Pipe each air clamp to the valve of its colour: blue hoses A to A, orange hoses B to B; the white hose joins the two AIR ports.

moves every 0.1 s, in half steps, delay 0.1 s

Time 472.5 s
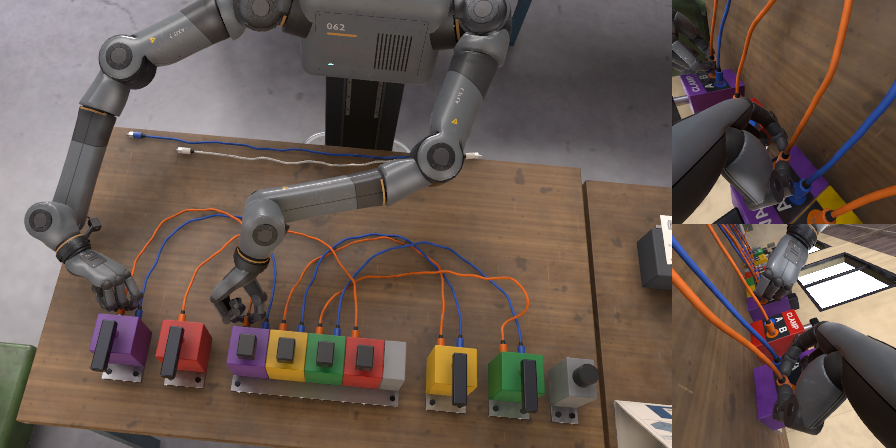C564 R404796341518569430584452475001t516532607i525556608m506545563r486543556e403753457 L465797336528565429593464503001t515467608i525444609m506455563r486457556e554758405

hold
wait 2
R501500493t505520490i499481486 L499502494500498500500t506479489i499520485
R500500490t506528482i498475477m500500501 L499504492t508470481i498527476
R500500487t507530481i498474476 L499504489500498500500t508469479i498528474
R501502483t507531480i498472475 L499506484t509468478i498528473
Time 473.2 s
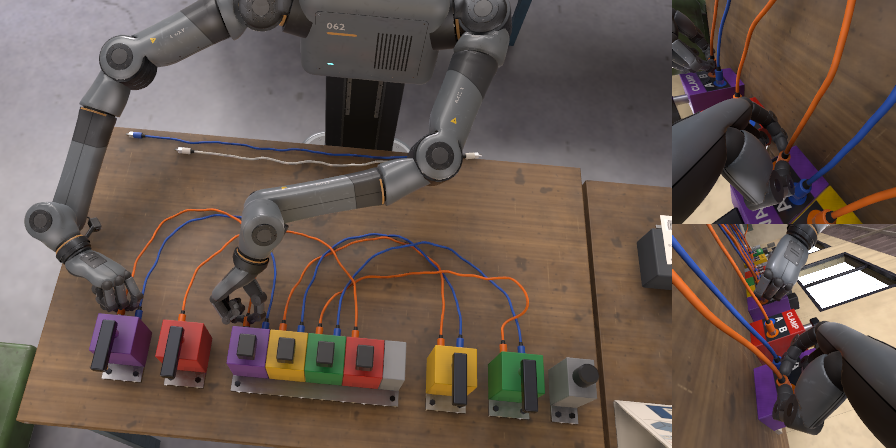C564 R404797341518569430584453475001t516533607i525556608m506545563r486543556e403753456 L465797336528565429593464504001t515467608i525444609m506455563r486457556e554758405

hold
Rm500500499
R500500487 L497504488
hold
hold
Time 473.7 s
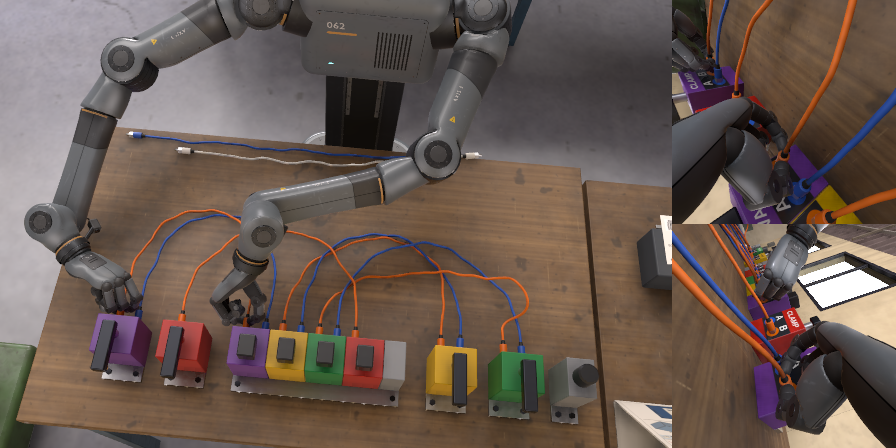C564 R404797341518569430584453475000t514534607i525556608m506545563r486543556e404754455 L465797335529564429593464505001t514466608i525444609m506455563r486457556e553757406

R499502484497502490500 L501504486499506492500
R499504482497502485500 L502506484497510485500
R501504476497502488500 L500506477499508489500
R502502471 L501508470
R504500472 L502508468i498528475
